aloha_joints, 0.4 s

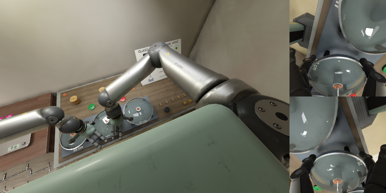R joints 82 1 -112 105 -66 -17 36, 352 64 63, 4 8 -100, -92 40 0, 116, tips 0 -68 145, 23 103 129, 0 66 147, -23 103 129. L joints 81 55 -115 126 -60 -23 -4, 356 225 60, 4 -8 -100, 94 35 1, 117, tips 0 69 144, 23 -102 129, 0 -66 147, -23 -103 129. Torso joints 816. Base. Camera 115 -24 729, 47 -20 -86, -38 -92 0
[1.410, 0.953, -2.014, 2.198, -1.048, -0.408, -0.069, 0.93, 0.000, 0.069, 0.144, 0.023, -0.102, 0.129, 0.000, -0.066, 0.147, -0.023, -0.103, 0.129, 1.426, 0.025, -1.962, 1.840, -1.153, -0.301, 0.622, 0.92, 0.000, -0.068, 0.145, 0.023, 0.103, 0.129, 0.000, 0.066, 0.147, -0.023, 0.103, 0.129, 0.816, 0.000, 0.000, 0.000]

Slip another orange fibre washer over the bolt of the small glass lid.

[1.513, 0.983, -1.956, 2.303, -1.174, -0.323, 0.041, 0.92, 0.000, 0.068, 0.145, 0.023, -0.102, 0.129, 0.000, -0.066, 0.147, -0.023, -0.102, 0.130, 1.514, 0.134, -1.894, 2.013, -1.226, -0.253, 0.687, 0.92, 0.000, -0.068, 0.145, 0.023, 0.103, 0.129, 0.000, 0.066, 0.147, -0.023, 0.103, 0.128, 0.816, 0.000, 0.000, 0.000]
